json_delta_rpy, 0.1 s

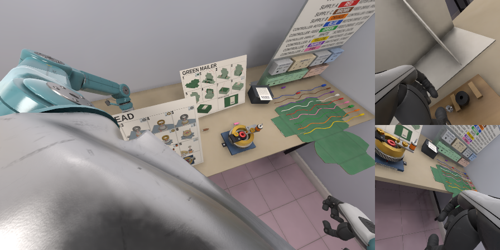R 340 -329 162, 0 0 -100, 98 20 0, 16, tips 16 25 107, 17 69 107, 6 43 74. L 173 509 41, 0 0 -100, 51 86 0, 12, tips 17 -28 106, 18 -66 108, 6 -44 74. Base. Head 39 58. Camera 86 43 672, 41 33 -85, 63 -78 0

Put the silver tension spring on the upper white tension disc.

{"right": {"grip": 0.16}, "left": {"position": {"x": 0.3, "y": -0.2, "z": -6.0}}}
